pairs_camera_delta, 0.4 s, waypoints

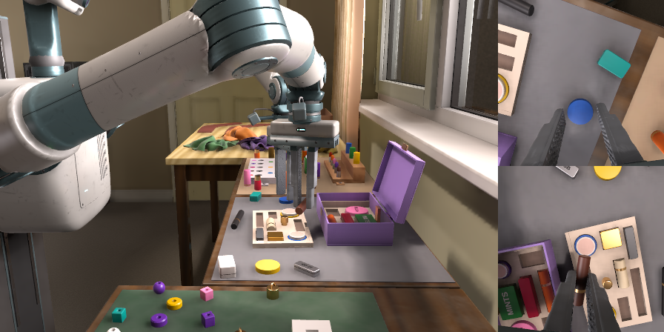R 112 72 913, 2 97 23, -93 -7 37, 15. L 95 67 1140, 2 97 24, -41 -21 89, 45. Base. Camera 1091, -2 -97 -23

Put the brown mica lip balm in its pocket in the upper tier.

R: position x=-5 y=+31 z=+36 rotation rx=-0.5 ry=-18.6 rz=-4.3 grip=-15 | L: position x=+0 y=+0 z=+0 | base forward=+0 left=+0 turn_left=+0.0
